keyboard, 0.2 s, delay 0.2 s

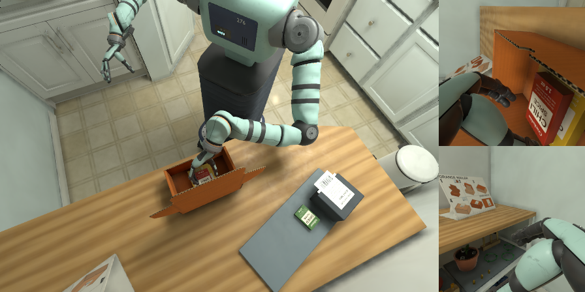R -384 671 583, 37 67 -64, -72 -24 -66, 81, tips 13 -10 103, 18 89 104, 3 90 105. L -45 738 192, 24 79 -56, 93 -1 38, 58, tips 13 -2 105, 18 -73 105, 4 -74 106. Base. Camera 1662, 0 92 39, 100 0 0

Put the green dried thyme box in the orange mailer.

R> d1 L> d42 r7 w11 i3 e8 l2 z22 index 0 -3 0
